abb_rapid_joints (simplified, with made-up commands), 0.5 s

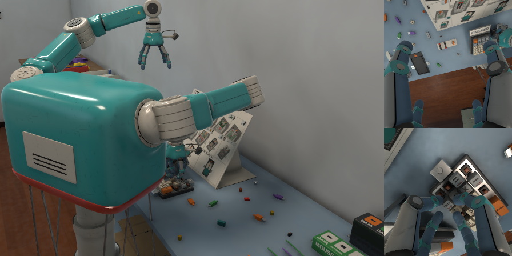R joints 89 34 -101 114 -100 64 129, 342 -83 45, 1 0 -100, -87 49 -1, 26, tips 0 -19 123, 20 0 123, 0 20 123, -20 0 123. L joints 111 40 -73 65 -71 106 -37, 514 128 406, 0 0 -100, 0 -100 0, 126, tips 0 73 123, 73 0 123, 0 -73 123, -73 0 123. Torso joints 438. Base. Camera -659 -743 702, 80 47 -37, 51 -86 1
T_ROB_R: MoveAbsJ [88.8,33.8,-100.9,113.9,-100.4,63.7,129.1], v10, fine, tool0;
T_ROB_R: g_MoveTo 25.5;
T_ROB_R: Set_thumb [0.0,-19.2,122.7];
T_ROB_R: Set_index [20.2,0.0,123.1];
T_ROB_R: Set_middle [0.0,19.7,122.9];
T_ROB_R: Set_ring [-19.7,0.0,122.9];
T_ROB_L: MoveAbsJ [110.7,39.6,-72.6,65.3,-70.8,106.2,-37.2], v10, fine, tool0;
T_ROB_L: g_MoveTo 126.1;
T_ROB_L: Set_thumb [0.0,72.7,123.1];
T_ROB_L: Set_index [72.8,0.0,123.1];
T_ROB_L: Set_middle [0.0,-72.8,123.1];
T_ROB_L: Set_ring [-72.8,0.0,123.1];
Set_torso [437.8];
Set_base [0.0,0.0,0.0];

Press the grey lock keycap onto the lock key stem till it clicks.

T_ROB_R: MoveAbsJ [89.5,34.5,-100.5,114.6,-99.5,64.0,126.8], v20, fine, tool0;
T_ROB_R: g_MoveTo 16.1;
T_ROB_R: Set_thumb [0.0,-13.9,123.0];
T_ROB_R: Set_index [14.6,0.0,123.4];
T_ROB_R: Set_middle [0.0,15.2,123.2];
T_ROB_R: Set_ring [-13.6,0.0,123.4];
Set_base [-0.3,0.0,0.0];
